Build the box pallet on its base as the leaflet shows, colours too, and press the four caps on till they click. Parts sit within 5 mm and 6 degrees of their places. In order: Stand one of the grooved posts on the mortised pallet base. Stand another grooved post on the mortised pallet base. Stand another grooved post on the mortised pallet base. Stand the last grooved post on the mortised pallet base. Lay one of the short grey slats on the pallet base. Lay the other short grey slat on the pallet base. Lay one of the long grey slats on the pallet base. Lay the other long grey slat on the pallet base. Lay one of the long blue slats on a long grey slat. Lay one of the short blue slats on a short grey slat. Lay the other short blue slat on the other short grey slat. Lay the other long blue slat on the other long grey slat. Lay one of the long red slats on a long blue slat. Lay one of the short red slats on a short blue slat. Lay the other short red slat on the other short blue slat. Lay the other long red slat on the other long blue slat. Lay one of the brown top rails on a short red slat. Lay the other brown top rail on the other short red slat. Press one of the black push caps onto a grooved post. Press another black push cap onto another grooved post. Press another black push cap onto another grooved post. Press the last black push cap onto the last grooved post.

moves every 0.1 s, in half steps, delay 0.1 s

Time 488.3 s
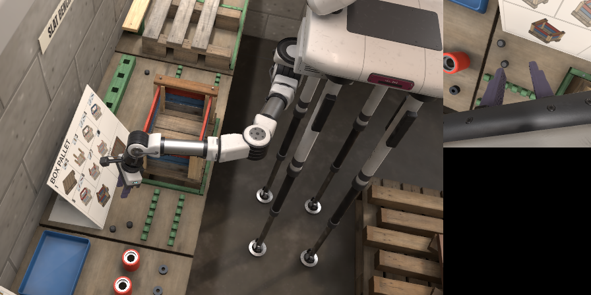C554 R453861453474595483457504590037e558802473

R483604438499478516500
R486588449499482514500
R489564463499486512500
R494538479
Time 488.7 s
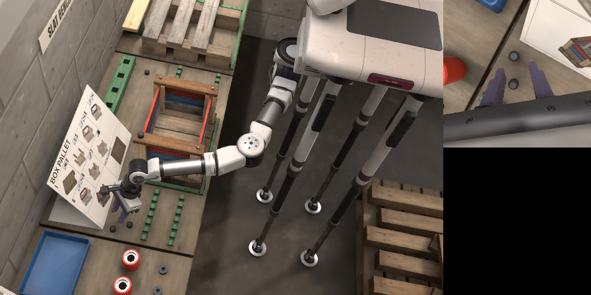C554 R449881441468592478443499582037e556815474

R497516494
R498504500
hold
R500500500
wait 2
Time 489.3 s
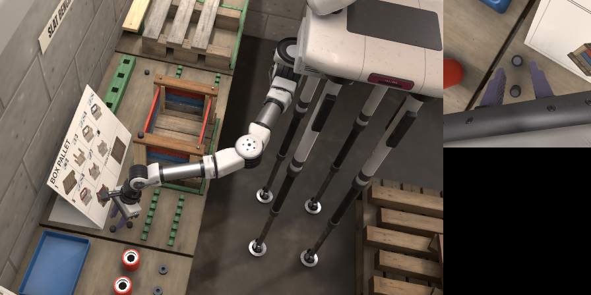C554 R449884439466591478442498581037e555818475

R493522493
R485546487
R483554486
R485540489
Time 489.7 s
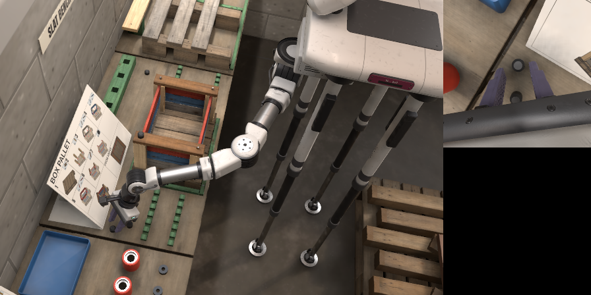C554 R447890437466592478442498581037e552821476

R493522493
hold
hold
hold
R500500500500498500463
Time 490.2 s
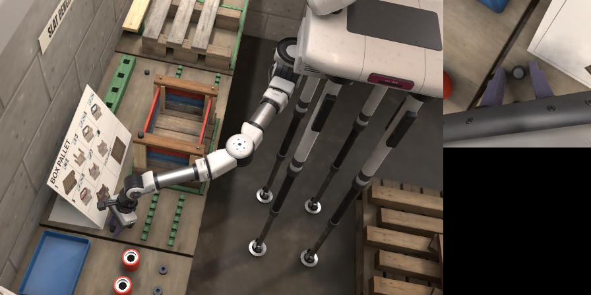C554 R445894436466591478442498581037e549824479

hold
hold
hold
hold
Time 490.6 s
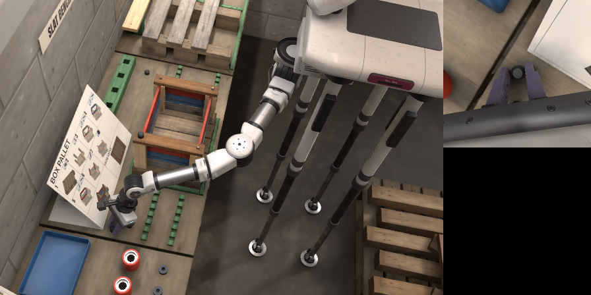C554 R445894436466591477441498581021e549824479

hold
Re504514502
R500500502e506526505
Re505532506
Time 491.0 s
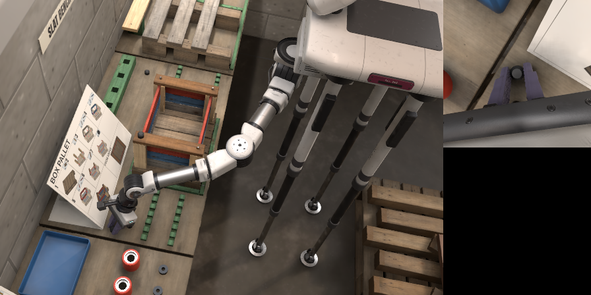C554 R445894436466591478441498581021e549824479

Re503532508
R500498500e501530508
R502482502498502500500e506514501
R506458505498506498500
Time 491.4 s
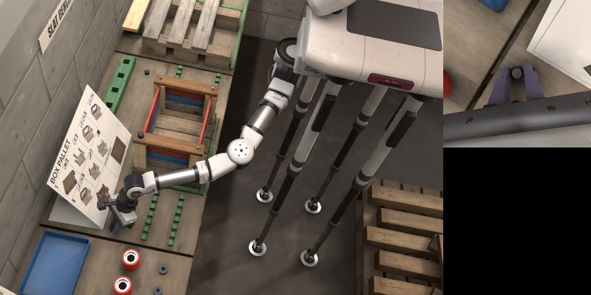C554 R445894436466591478441498581021e550831481

R525438516498520496500
R549430534501538490500
R566426548501550488500
R574422553499558486500
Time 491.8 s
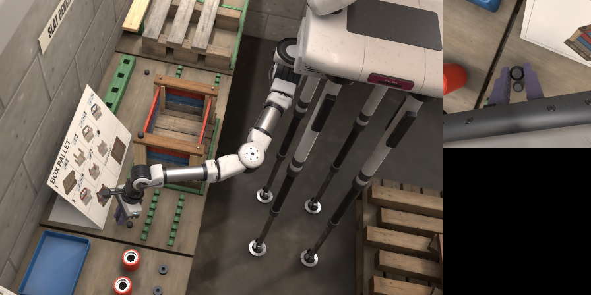C554 R452881441466593482458502591021e558828476

R579422557499562488500
R579422557501562490500
R579422557503562490500
R579422557503564492500
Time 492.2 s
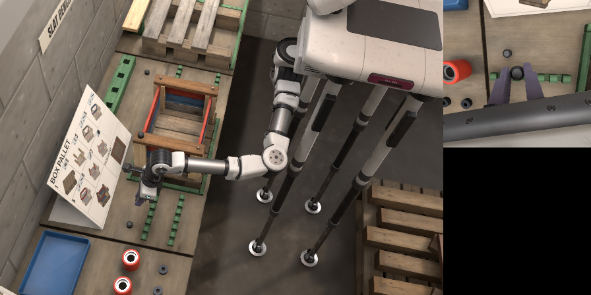C554 R469864452468595494500506600021e574823469

R577422557502564496500
R579420557502564498500e559480493
R579422559502562500500e552488497
R581424559504560500500e554488499
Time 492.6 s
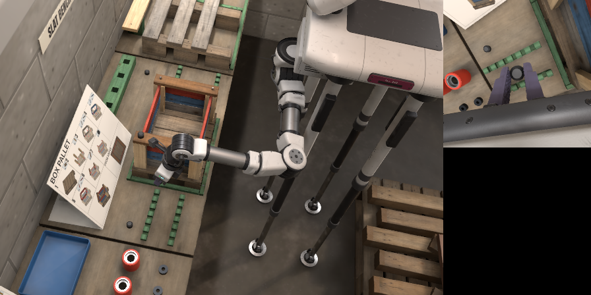C554 R486847464470595508544506589021e588817467

R585430562508556503500e556490501
R589438566510550503500
R589452566514540503500e554516507
R585466562516530503500e549532510
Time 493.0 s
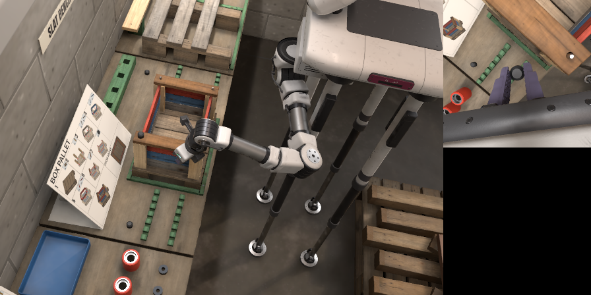C554 R504834477474594522574505567021e600816467

R568480550514518501500e537532511
R549490536512508499500e533510509
R526498520508504499500e526494504
R511500507
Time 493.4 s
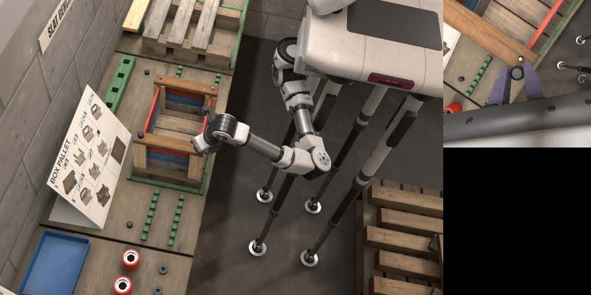C554 R517830486476591533581501559021e609820469

R502500502
hold
hold
R491506511
R482512523e494490497
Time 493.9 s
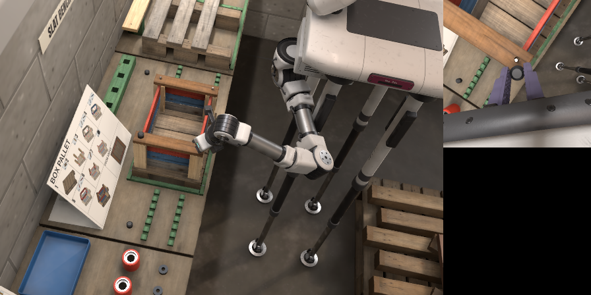C554 R517830486476591533581500558021e611820469

R484516521e498488498
R491518511
R497518506
R498516502
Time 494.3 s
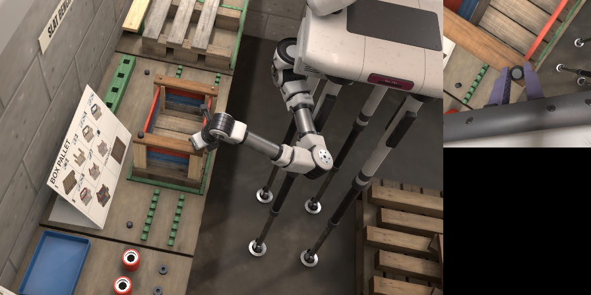C554 R515833490476591534581500558021e610819469

R500510500
hold
hold
hold
R500510500
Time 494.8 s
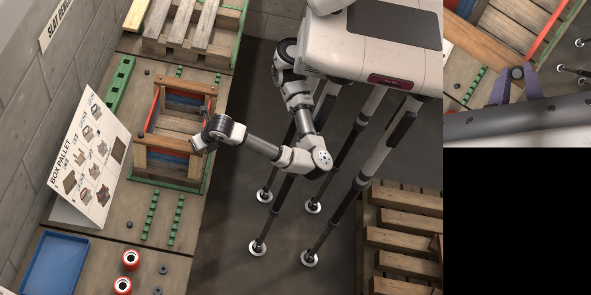C554 R515835490476591533581500558021e611820469

R500520500
R500526500e500522504
R498532500e494532505
R498532500e492530505
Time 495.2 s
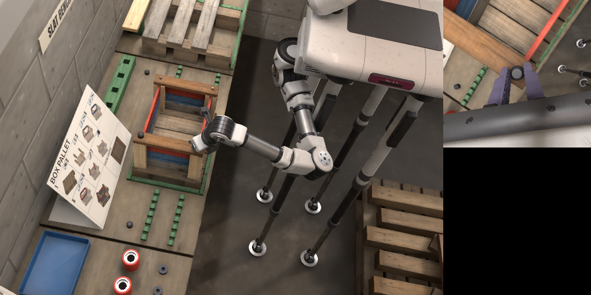C554 R515837490474591534581501558021e611822469

Re496518504
R498528502498500496500
hold
R498524502
R498510500
